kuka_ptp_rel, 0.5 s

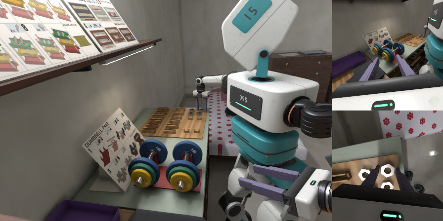R joints 103 135 -105 75 82 -83 -99, -7 -737 24, 0 0 -100, -66 75 0, 60. L joints 79 116 -85 123 -15 60 -88, 325 285 285, 36 -88 -30, -93 -38 0, 64. Torso joints 353. Base. Camera 638 640 695, -22 -89 -40, -96 28 -10

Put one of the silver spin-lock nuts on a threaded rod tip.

R: GRIP(30.9)
